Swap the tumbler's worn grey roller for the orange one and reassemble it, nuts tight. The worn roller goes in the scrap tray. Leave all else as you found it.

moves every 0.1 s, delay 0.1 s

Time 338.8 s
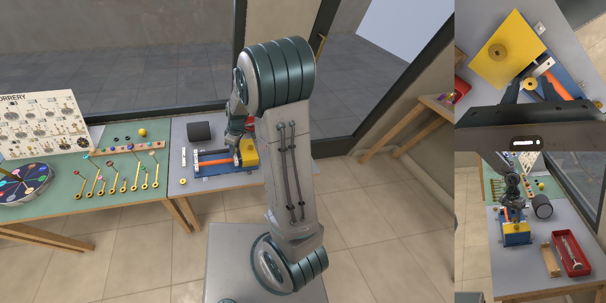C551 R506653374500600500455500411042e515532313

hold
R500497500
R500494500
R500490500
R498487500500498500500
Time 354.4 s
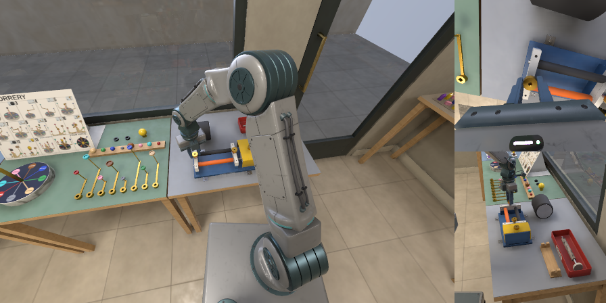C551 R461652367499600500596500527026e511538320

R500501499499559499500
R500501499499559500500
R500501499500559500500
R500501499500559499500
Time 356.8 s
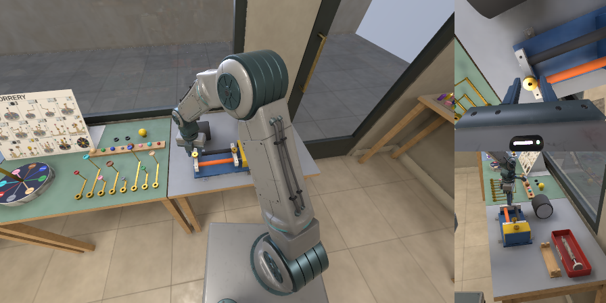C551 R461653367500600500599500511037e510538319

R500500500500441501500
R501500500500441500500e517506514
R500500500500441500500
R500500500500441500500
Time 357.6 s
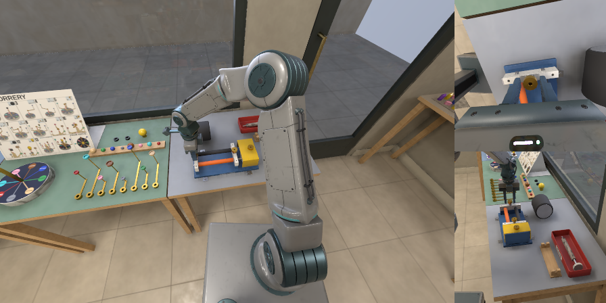C551 R461653367500600500468500595037e524543330

R500500500500441500500
R500500500500441500500
R500500500500441500500e518515516
R501500500500441501500
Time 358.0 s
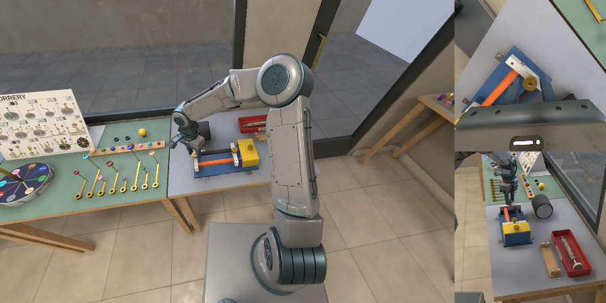C551 R461652367500600500406500534037e531549336

R501500500500445501500
R500500500500465500500
hold
hold
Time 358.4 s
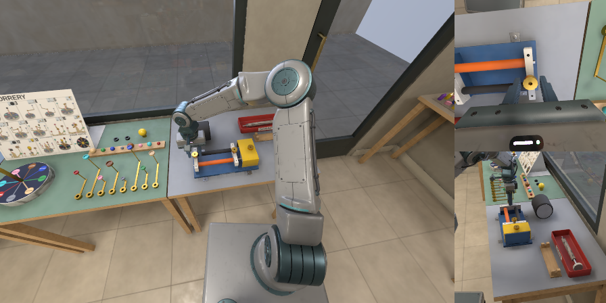C551 R461652367500600500402500481037e535553340

hold
R500500500500525500463
R500500500500550500500
R500500500500559500500
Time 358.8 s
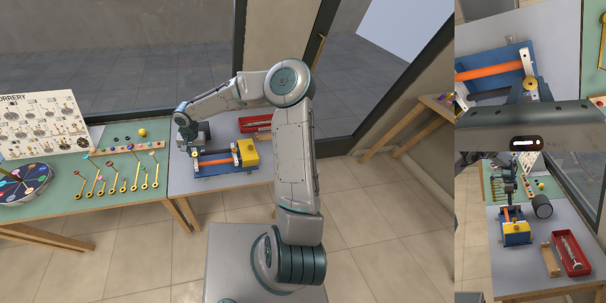C551 R461653367500600500402500518028e532550338

R500500500500559500500
R500500500500559499500
R500500500500559499500
R500500500500559499500
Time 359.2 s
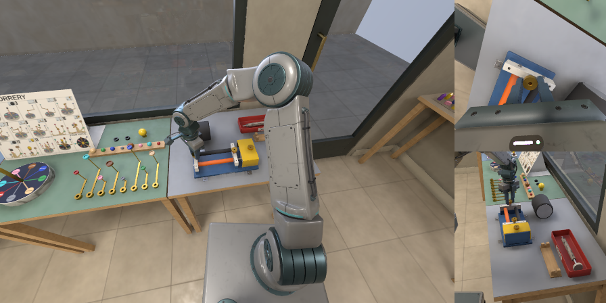C551 R461653367499600500452500588028e525544331

R500500500500559499500
R499500500500559499500e486493489
R499500500499559500500
R499500500500560500500
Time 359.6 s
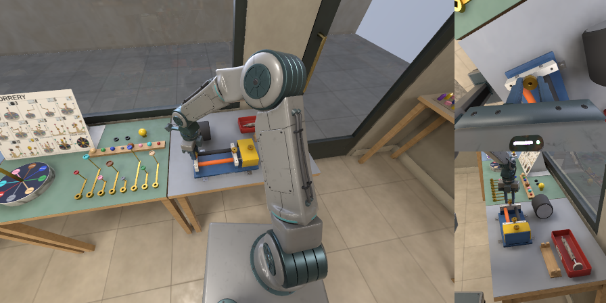C551 R461653367500600500539500592028e518541326

R500500500500560500500
R500500501500559500500
R500500501500559499500
R500500501500559500500
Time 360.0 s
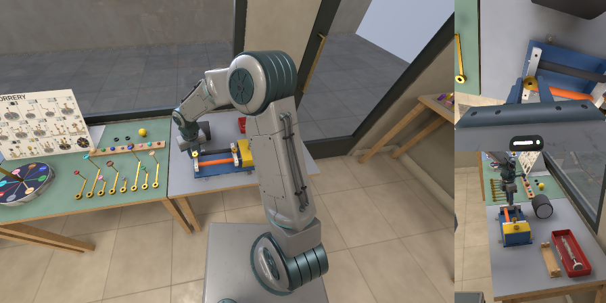C551 R461653367500600500596500527028e511538320

R500500501500559500500
R500500501500559499500
R500500501500559499500
R500500501500559500500
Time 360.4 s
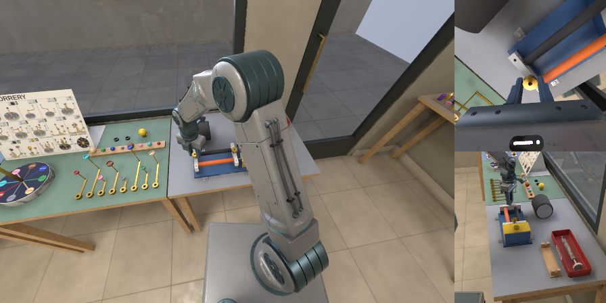C551 R461653367500600500581500442028e505538315

R501500500500559500500
R501500500499560499500
R501500500499560499500e488501492
R501500500500559499500
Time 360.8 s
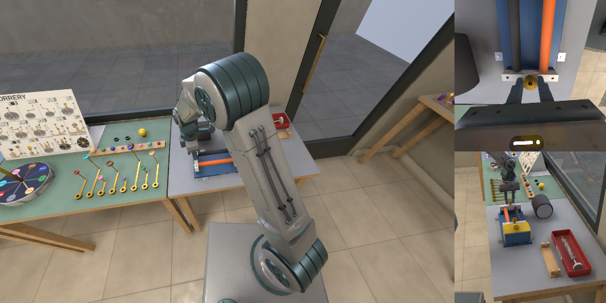C551 R461653367499600500505500400028e499538311

R501500500500555500500
R501500500499534500500
R501500500499512499500
hold
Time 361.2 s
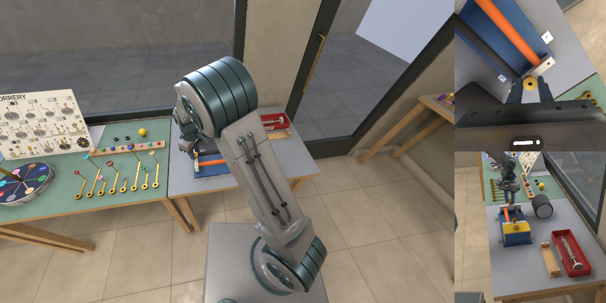C551 R461653367500600500454500411028e495538308

R501500500500500500500
hold
hold
R501500500500474500510
R501500500500450500500
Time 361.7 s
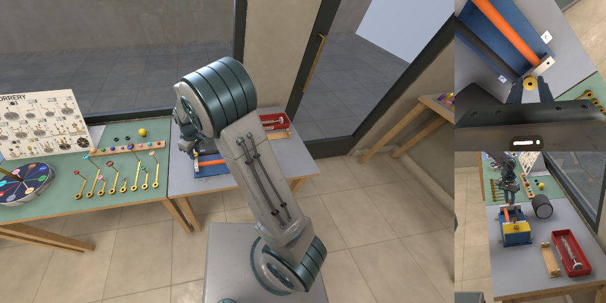C551 R461653367500600500467500406030e496538309

R501500500500441500500
R500499499500440501500
R500499499500441501500
R500500500500441500500
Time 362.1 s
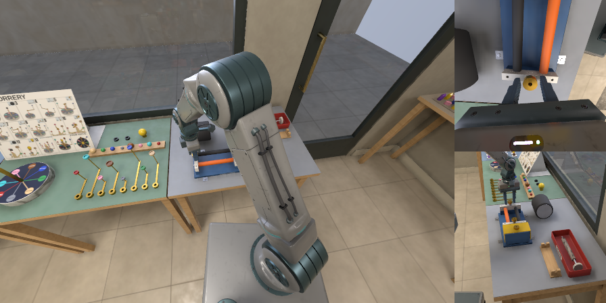C551 R461653367499600500553500415038e502537313

R500501500500441500500
R500500500500441500500
R500499500500441500500
R500500500500441500500
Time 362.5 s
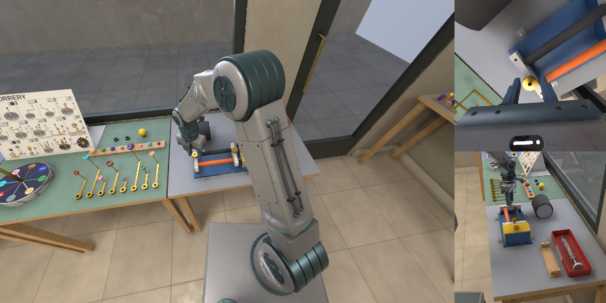C551 R461653367500600500599500488038e508538318

R500501500499441500500
R500500500499441500500e518505515
R500500500500441501500
R500500501500441501500
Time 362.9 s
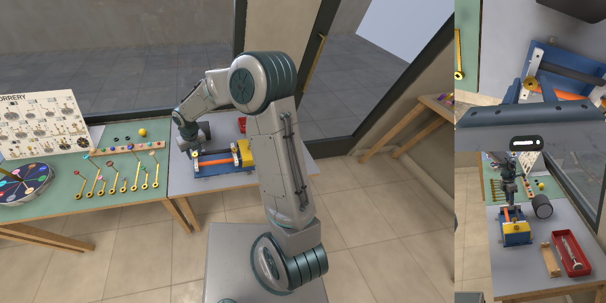C551 R461653367500600500571500570038e515540324

R500500500500441500500
R500500500500441500500
R500500500500441501500
R501500500500441501500
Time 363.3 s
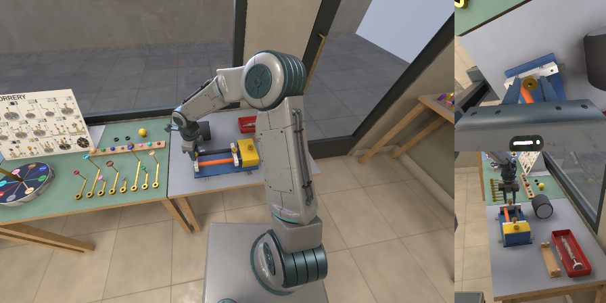C551 R461653367500600500490500599038e522543329

R501500500500440500500
R500500499500440500500
R500500500500441501500
R500500500500441501500
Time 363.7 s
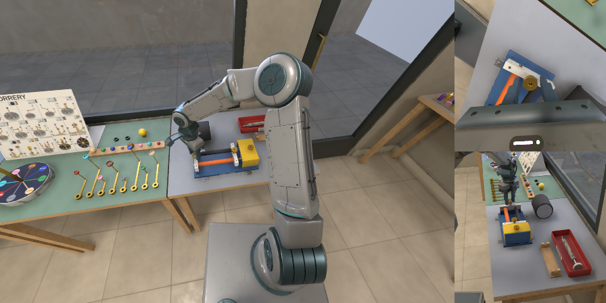C551 R461653367500600500416500554038e529547335

R500500500500441500500e517516516
R500500500500445500500
R500500501500466501500
R500500500500488500500
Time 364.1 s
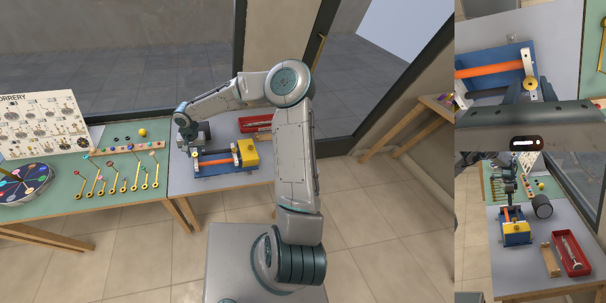C551 R461653367500600500402500483038e535553340

hold
hold
R500500500500526500462
R500500500500550500500
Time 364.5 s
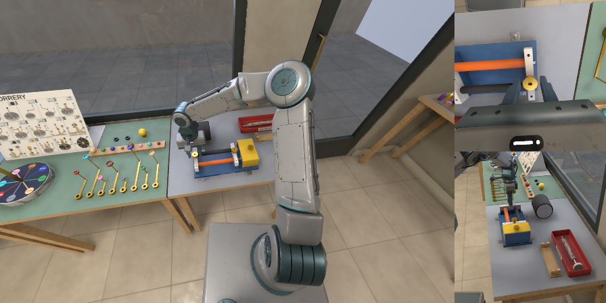C551 R461653367500600500400500496027e533552339

R500499499500559500500
R500499499500559500500
R500499500500559499500
R500499500500559499500
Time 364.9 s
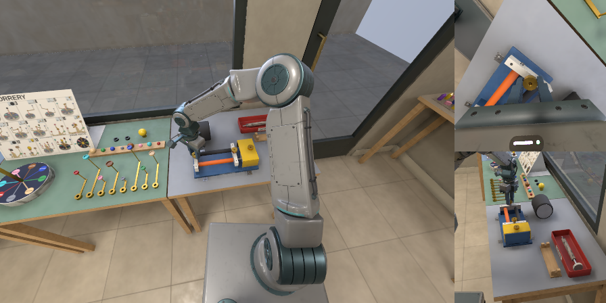C551 R461653367499600500434500575026e527546333

R500499500500559499500
R500499500500560499500e485492488
R500499500500560499500
R500499500500559499500
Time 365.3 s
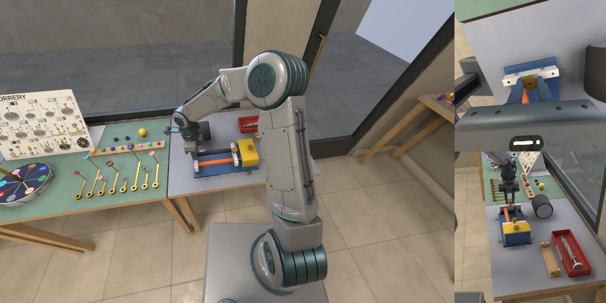C551 R461653367499600500518500598026e520541327

R500499500499559499500
R500499500499559500500
R500499501500559500500
R500499501500559500500
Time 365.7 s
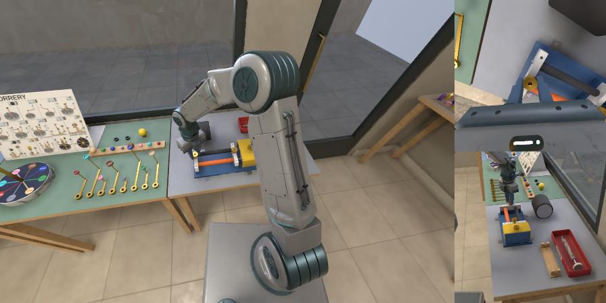C551 R461653367499600500588500548026e513539322

R500499501500559500500
R500499501500559500500
R500499501500559499500
R500499501499560499500
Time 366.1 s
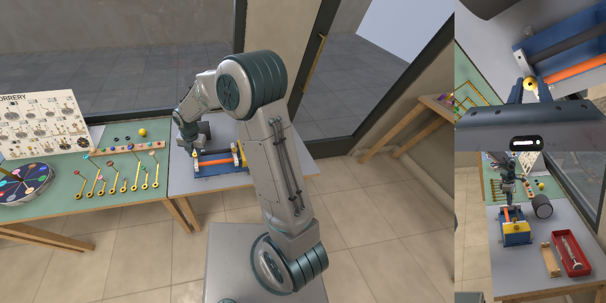C551 R461653367500600500592501462026e506538316

R501499501500560500500
R501499500500559500500
R501499500500559499500e489500491
R501498500500559499500
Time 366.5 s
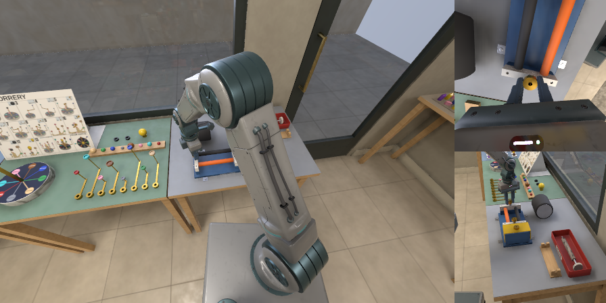C551 R461653367499600500527500404026e500538312

R501498500500559499500
R501498500500555499500
R501498500500534500500
R501498500500512500500
